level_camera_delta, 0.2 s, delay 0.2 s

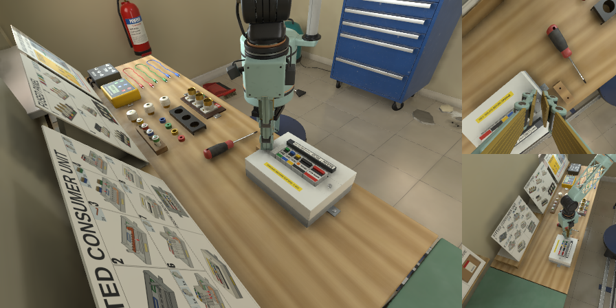R 54 443 527, 0 100 0, 17 0 98, 13. Base. Camera 534, -7 67 73, 100 10 0

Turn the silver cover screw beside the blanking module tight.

R501500494500424500501 B500500500
